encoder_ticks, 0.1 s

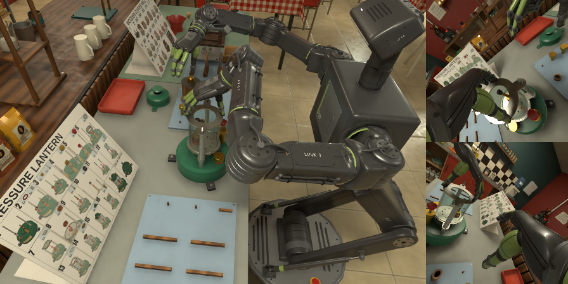R joints 88 53 -70 80 125 -62 -45, 562 -192 251, 15 35 -92, 36 85 39, 96, tips 15 -13 123, 24 106 124, 6 107 125, -10 40 70, -21 38 68. L joints 100 17 -78 106 65 -99 83, 468 -11 233, 2 0 -100, -100 2 -2, 92, tips 15 7 125, 21 -97 126, 4 -103 125, -12 -103 122, -28 -96 106. Torso joints 336. Base. Camera 411 702 808, 3 -71 -71, -99 -9 5
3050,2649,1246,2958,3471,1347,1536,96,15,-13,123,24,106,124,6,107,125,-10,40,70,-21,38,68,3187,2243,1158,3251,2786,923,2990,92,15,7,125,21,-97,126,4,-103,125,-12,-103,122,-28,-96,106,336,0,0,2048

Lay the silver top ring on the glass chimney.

3050,2648,1246,2957,3471,1347,1536,96,15,-13,123,24,106,124,6,106,125,-10,40,66,-22,38,61,3184,2243,1155,3252,2783,925,2991,77,15,2,126,21,-97,126,4,-100,126,-12,-102,122,-28,-97,106,336,0,0,2048
